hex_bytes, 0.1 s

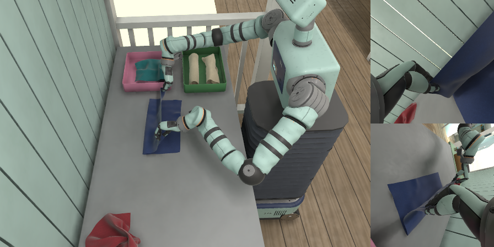R -118 963 1036, -37 93 -1, 24 9 -97, 0, tips 12 34 106, 17 42 105, 3 44 107. L -125 968 749, -44 90 -8, 90 44 2, 0, tips 12 -33 106, 16 -40 105, 3 -40 106. Base. Camera 1067, -1 76 65, 100 2 0

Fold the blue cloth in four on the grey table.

85381283780F81C7E9FFF800800800800800800800800800804858833800800800FFF800800800800800800800800800800800800
